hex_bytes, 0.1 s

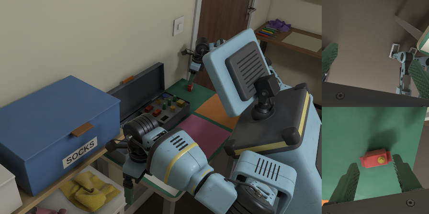R 217 900 1510, -14 99 4, 31 0 95, 52. L -20 734 624, 0 100 0, 44 0 90, 110. Base. Camera 966, 3 59 81, 100 -6 0

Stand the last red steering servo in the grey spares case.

7F67FC847800800800868800800800800800800000800800800
